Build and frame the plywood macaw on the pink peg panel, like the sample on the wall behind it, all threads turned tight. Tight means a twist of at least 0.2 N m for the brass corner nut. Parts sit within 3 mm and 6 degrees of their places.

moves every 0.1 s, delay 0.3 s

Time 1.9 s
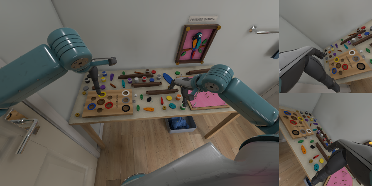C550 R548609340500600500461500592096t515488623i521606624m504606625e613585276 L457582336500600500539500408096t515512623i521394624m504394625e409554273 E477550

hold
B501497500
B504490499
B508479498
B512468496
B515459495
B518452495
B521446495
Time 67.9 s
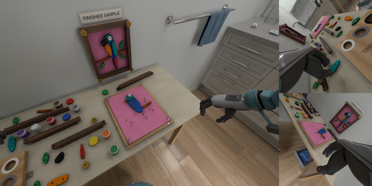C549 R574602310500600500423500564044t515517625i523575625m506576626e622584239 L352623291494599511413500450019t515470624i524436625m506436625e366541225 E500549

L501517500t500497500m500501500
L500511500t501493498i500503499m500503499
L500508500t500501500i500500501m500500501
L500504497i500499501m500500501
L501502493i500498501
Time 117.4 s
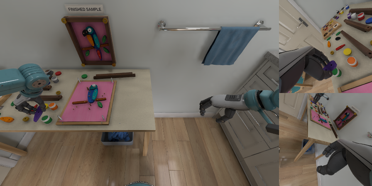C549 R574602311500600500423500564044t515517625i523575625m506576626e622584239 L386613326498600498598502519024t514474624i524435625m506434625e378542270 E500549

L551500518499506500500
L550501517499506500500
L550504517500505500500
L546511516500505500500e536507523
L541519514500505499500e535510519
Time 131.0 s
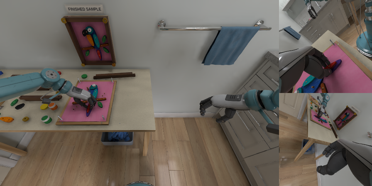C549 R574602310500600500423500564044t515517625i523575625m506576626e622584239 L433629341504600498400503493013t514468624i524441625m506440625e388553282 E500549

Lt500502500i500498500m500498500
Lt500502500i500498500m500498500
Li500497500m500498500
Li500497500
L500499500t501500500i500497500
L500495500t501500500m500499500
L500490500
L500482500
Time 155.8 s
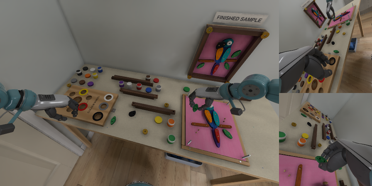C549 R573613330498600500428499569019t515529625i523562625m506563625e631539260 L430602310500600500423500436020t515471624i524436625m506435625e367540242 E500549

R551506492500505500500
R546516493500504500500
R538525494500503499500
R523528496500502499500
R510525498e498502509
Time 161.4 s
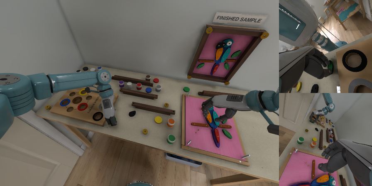C549 R575602310500600500424500565027t515526625i524567626m506568625e637540240 L468633322512599503475500597015t515468624i523440624m506437625e417556299 E500549

L501492498i501496501
L500481500i501498501
L500474500i500501500
L500480500
hold
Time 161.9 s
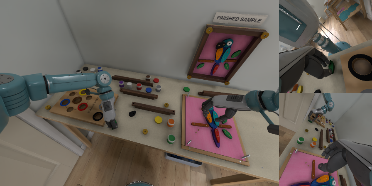C549 R575602310500600500424500565027t515526625i524567626m506568625e637540240 L469631319512599503475500597017t515469624i524437625m506437625e415555298 E500549

hold
hold
L500494500500494502500t500506500i500494500m500494500e497492500
L500488500500487503500t500508500i500492500m500493500
L500489499499479503500
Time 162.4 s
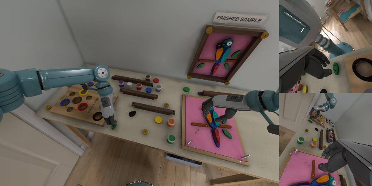C549 R575602310500600500424500565027t515526625i524567626m506568625e637540240 L469624319512599503475500597016t515469624i524438625m506437625e412552298 E500549

L499494498498473503500m500497500
L499497499498470502500e479496490
L500499499498469502500
L500500499498469502500
L499500499497470502500
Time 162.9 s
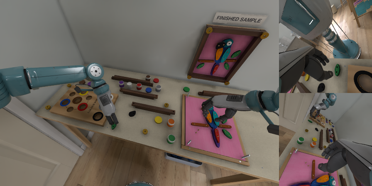C549 R575602310500600500424500565027t515526625i524567626m506568625e637540240 L469620319505600505444499583031t515476624i524430625m506430625e407549296 E500549

L499501499497471501500e483494489
L499503500497472501500
L499506500498477500500
L500509499499484500500
L500506499500492500500
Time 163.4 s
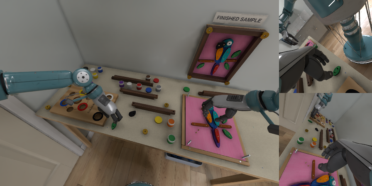C549 R575602310500600500424500565027t515526625i524567626m506568625e637540240 L469620318500600502409500541031t515476624i524430625m506430625e397546290 E500549

hold
hold
hold
L500510500500501500500
L500519499
L500523499500501500500
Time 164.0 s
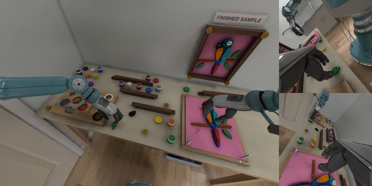C549 R575602310500600500424500565027t515526625i524567626m506568625e637540240 L469623318500600500403500522031t515476624i524430625m506430625e393546288 E500549

L500521500e506509503
L500517500
L501513500
L500509500
L500506500
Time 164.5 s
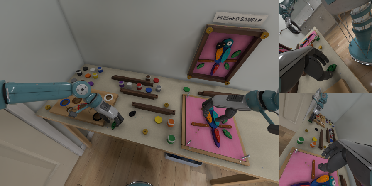C549 R575602310500600500424500565027t515526625i524567626m506568625e637540240 L469631318500600500403500524031t515476624i524430625m506430625e395551288 E500549

hold
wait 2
Lt500495500i500505500m500505500
hold
Lt500495500i500505500m500505500
Lt500495500i500506500m500505500
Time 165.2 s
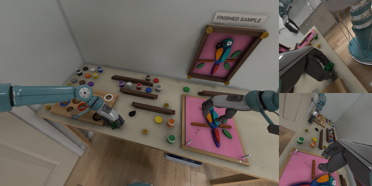C549 R575602310500600500424500565027t515526625i524567626m506568625e637540240 L469635318500600500403500524031t515477624i524430625m506430625e396553289 E500549

hold
Lt500495500
Lt500497499
Li499502499m500501499
L499502500t500495499i499504499m500503499
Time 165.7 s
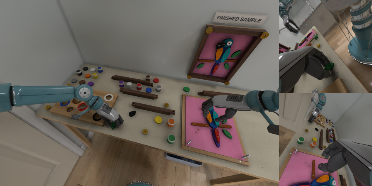C549 R575602310500600500424500565027t515526625i524567626m506568625e637540240 L469635318500600500403500523020t515472625i524436626m506437625e396553289 E500549

L499500500
L499496500
L500491500
L500484500
L500478500
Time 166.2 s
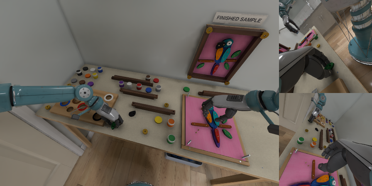C549 R575602310500600500424500565027t515526625i524567626m506568625e637540240 L469635318500600500403500524018t515471624i524437626m506438625e396553289 E500549

L500471500
L500466499e494480498
L500467500e495480498
L500473500e496485498
L500482500
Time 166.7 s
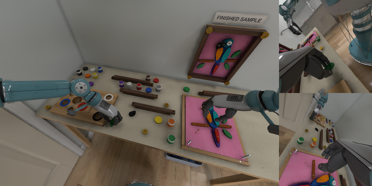C549 R575602310500600500424500565027t515526625i524567626m506568625e637540240 L469625318500600501403500524018t515471625i524438626m506438625e394548288 E500549

L500492500
hold
hold
B500499499
B501494494
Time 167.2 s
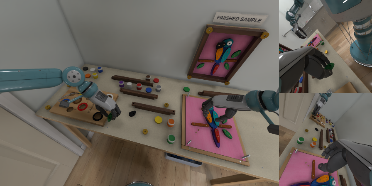C549 R575602310500600500424500565027t515526625i524567626m506568625e637540240 L469613317500600500403500524018t515471625i524438626m506438625e392541287 E500549

B503484484
B505472471
B507460460
B508451451
B509444444
Li500502500 B509440438
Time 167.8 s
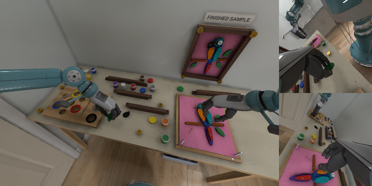C549 R575602310500600500424500565027t515526625i524567626m506568625e637540240 L469614318500600500403500524018t515471625i524438626m506438625e393542287 E500549

B509437435
B509436435
B509438437
B509442441
B508448447
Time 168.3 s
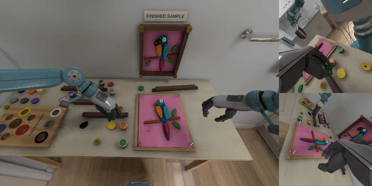C549 R575602310500600500424500565027t515526625i524567626m506568625e637540239 L469614317500600500403500524018t515471625i524438626m506438625e392541287 E500549

B507456455
Li500502499 B506466465
B504477476
B502489488
hold
